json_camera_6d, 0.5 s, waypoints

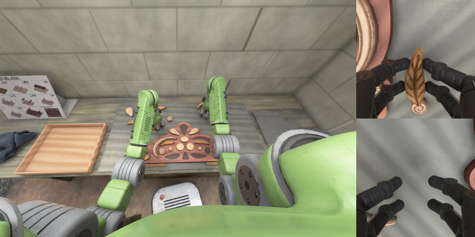R 192 -25 807, 0 57 82, -64 63 -44, 34, tips 18 -25 147, 18 25 147, -18 25 147, -18 -25 147. L -134 47 752, 0 54 84, -71 -59 38, 13, tips 19 15 145, 18 -15 145, -18 -20 146, -18 20 146. Base. Camera 734, 0 -56 -83
{"right": {"position": [0.192, -0.025, 0.807], "rotation": [0.771, 0.525, -0.360, -0.636, 0.632, -0.442], "gripper": 0.034, "thumb": [0.018, -0.025, 0.147], "index": [0.018, 0.025, 0.147], "middle": [-0.018, 0.025, 0.147], "ring": [-0.018, -0.025, 0.147]}, "left": {"position": [-0.134, 0.047, 0.752], "rotation": [-0.701, 0.601, -0.384, -0.713, -0.588, 0.381], "gripper": 0.013, "thumb": [0.019, 0.015, 0.145], "index": [0.018, -0.015, 0.145], "middle": [-0.018, -0.020, 0.146], "ring": [-0.018, 0.020, 0.146]}, "base": [0.000, 0.000, 0.000]}

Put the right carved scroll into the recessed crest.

{"right": {"position": [0.264, -0.101, 0.867], "rotation": [0.654, 0.628, -0.422, -0.756, 0.542, -0.366], "gripper": 0.034, "thumb": [0.018, -0.025, 0.147], "index": [0.018, 0.025, 0.147], "middle": [-0.018, 0.026, 0.147], "ring": [-0.018, -0.025, 0.147]}, "left": {"position": [-0.065, 0.158, 0.685], "rotation": [-0.953, 0.251, -0.169, -0.302, -0.794, 0.527], "gripper": 0.000, "thumb": [0.019, 0.007, 0.142], "index": [0.018, -0.005, 0.141], "middle": [-0.018, -0.006, 0.140], "ring": [-0.018, 0.004, 0.140]}, "base": [0.000, 0.000, 0.000]}
